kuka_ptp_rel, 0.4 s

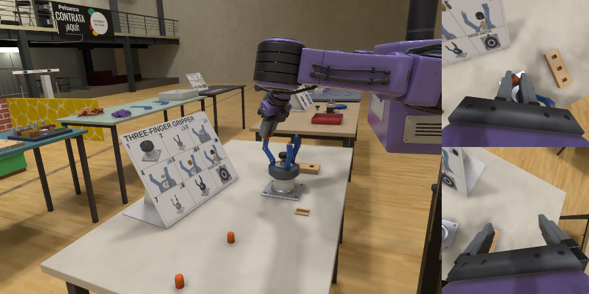R joints 137 85 51 128 44 92 -8, 485 -357 1044, 49 -12 -86, 34 -88 32, 94. L joints 100 17 81 109 53 75 35, 450 -94 989, 34 -31 -89, -67 -74 0, 18. Torso joints 764. Base. Camera 273 900 1242, 31 -91 -28, -95 -31 -5

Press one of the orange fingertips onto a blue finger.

R: PTP_REL {A1 -0.07, A2 -0.06, A3 -0.03, A4 -0.06, A5 0.02, A6 -0.11, A7 0.06}
R: GRIP(94.0)
L: PTP_REL {A1 -0.43, A2 0.27, A3 -0.08, A4 0.04, A5 -0.28, A6 -0.49, A7 0.16}
L: GRIP(34.0)
